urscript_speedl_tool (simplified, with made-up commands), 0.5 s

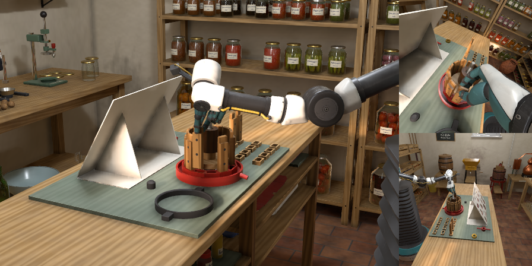R 1 453 1541, -27 95 15, 45 -1 89, 5, tips 16 36 124, 24 56 125, 7 56 125, -10 43 56, -22 41 51. Base. Camera 639, 0 29 96, 100 0 0

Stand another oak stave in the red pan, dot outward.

speedl(in_tool([-0.017, 0.016, 0.050, 0.00, 0.00, 0.02]), a=5)
rq_move(255)
set_thumb([0.000, 0.000, 0.000])
set_index([0.000, 0.000, 0.000])
set_middle([0.000, 0.000, 0.000])
set_ring([0.000, 0.000, 0.000])
set_little([0.000, 0.000, 0.000])
set_base([0.000, 0.000, 0.000])
